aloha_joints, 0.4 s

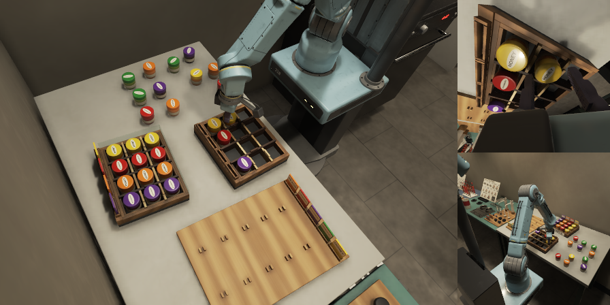R joints -27 36 -21 117 18 35 28, 507 86 76, 2 2 -100, -78 -62 -2, 50. Torso joints 530. Base. Camera 914 581 861, -36 -41 -84, -83 55 9
[-0.465, 0.636, -0.371, 2.036, 0.312, 0.617, 0.497, 0.69, 0.530, 0.000, 0.000, 0.000]

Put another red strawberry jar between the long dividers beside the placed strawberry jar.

[-0.322, 0.538, -0.289, 2.150, 0.202, 0.561, 0.199, 0.77, 0.530, 0.000, 0.000, 0.000]
